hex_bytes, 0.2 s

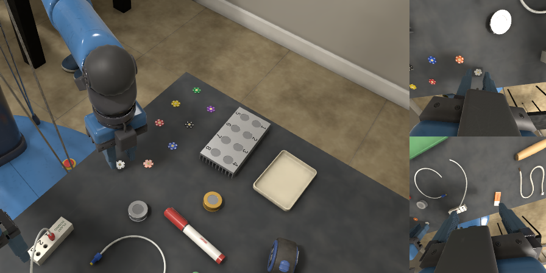R -225 522 168, 0 100 0, -71 0 -71, 94. L -98 643 446, 0 100 1, -83 1 -56, 28. Camera 678, 8 78 62, 99 -10 0

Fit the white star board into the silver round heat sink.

80080080080080080000080080D8327F5804812B2A
